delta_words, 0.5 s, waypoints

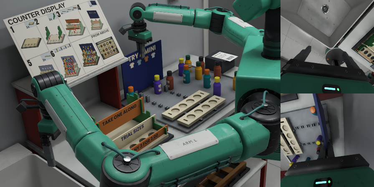R -53 736 1792, 0 100 0, -72 0 69, 5. L -283 679 980, 0 100 0, 32 0 95, 110. Base. Camera 939, -4 46 89, 100 8 0

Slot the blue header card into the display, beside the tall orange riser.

R right 8 up 95 near 7 ccw 3 close 5 L right 0 B500500500
